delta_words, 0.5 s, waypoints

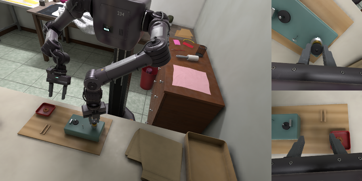R -330 672 609, -6 84 -53, -99 0 12, 60. L -106 718 502, 0 100 0, 92 0 39, 27. Camera 840, 11 67 73, 99 -17 0

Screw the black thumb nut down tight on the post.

R right 0 L right 1 down 1 near 1 cw 63 close 8
